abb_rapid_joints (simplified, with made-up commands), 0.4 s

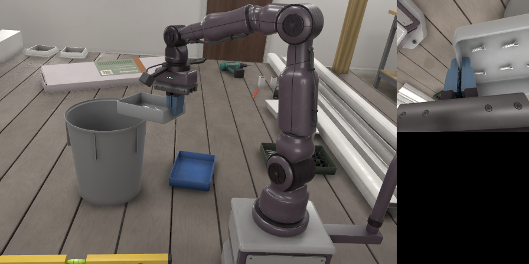R joints -33 3 19 107 2 75 81, 195 255 354, -9 -3 -100, 50 86 -7, 2. Camera -650 254 723, 89 -7 -45, -4 -100 8
MoveAbsJ [-32.7,3.5,18.9,106.8,2.0,74.5,81.1], v10, fine, tool0;
g_MoveTo 2.5;

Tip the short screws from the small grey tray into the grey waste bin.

MoveAbsJ [-37.8,11.5,21.4,96.4,6.5,79.1,103.0], v200, fine, tool0;
g_MoveTo 0.0;
